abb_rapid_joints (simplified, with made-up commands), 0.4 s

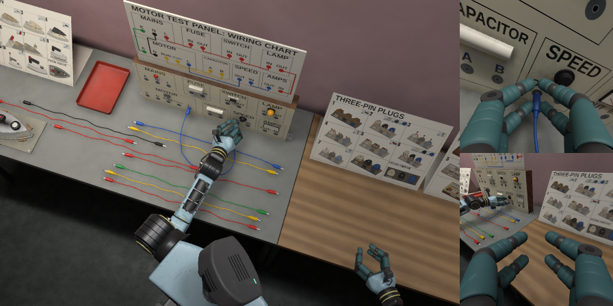R joints -20 49 31 118 114 -63 35, 446 -287 211, 55 78 -29, 82 -58 0, 22, tips 18 -19 131, 19 19 131, -19 20 131, -19 -19 131. L joints -1 3 8 104 -13 -29 131, 596 351 66, 93 26 -25, 34 -85 40, 3, tips 19 9 131, 19 -9 131, -19 -11 131, -19 11 131. Torso joints 661. Base. Camera -62 -97 1682, 32 22 -92, 61 -79 2
T_ROB_R: MoveAbsJ [-20.0,48.9,30.8,118.2,113.8,-62.8,35.1], v10, fine, tool0;
T_ROB_R: g_MoveTo 22.2;
T_ROB_R: Set_thumb [18.5,-19.1,131.2];
T_ROB_R: Set_index [18.6,19.3,131.1];
T_ROB_R: Set_middle [-18.6,19.5,131.1];
T_ROB_R: Set_ring [-18.6,-18.9,130.7];
T_ROB_L: MoveAbsJ [-1.2,2.8,8.4,104.2,-13.2,-28.9,131.0], v10, fine, tool0;
T_ROB_L: g_MoveTo 2.5;
T_ROB_L: Set_thumb [18.6,9.3,131.1];
T_ROB_L: Set_index [18.6,-9.4,131.0];
T_ROB_L: Set_middle [-18.6,-11.2,131.3];
T_ROB_L: Set_ring [-18.6,11.1,131.4];
Set_torso [661.3];
Set_base [0.0,0.0,0.0];

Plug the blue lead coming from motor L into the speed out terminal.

T_ROB_R: MoveAbsJ [-19.5,49.3,30.2,118.0,113.7,-62.5,35.3], v10, fine, tool0;
T_ROB_R: g_MoveTo 22.5;
T_ROB_R: Set_thumb [18.5,-19.2,131.3];
T_ROB_R: Set_index [18.6,19.4,131.1];
T_ROB_R: Set_middle [-18.6,19.9,131.2];
T_ROB_R: Set_ring [-18.6,-19.3,130.8];
T_ROB_L: MoveAbsJ [1.4,3.8,8.1,100.6,-14.2,-27.6,132.7], v40, fine, tool0;
T_ROB_L: g_MoveTo 2.3;
T_ROB_L: Set_thumb [18.6,9.4,131.1];
T_ROB_L: Set_index [18.6,-9.2,131.2];
T_ROB_L: Set_middle [-18.6,13.8,119.4];
T_ROB_L: Set_ring [-18.6,-14.9,117.4];
Set_base [0.1,0.0,0.0];
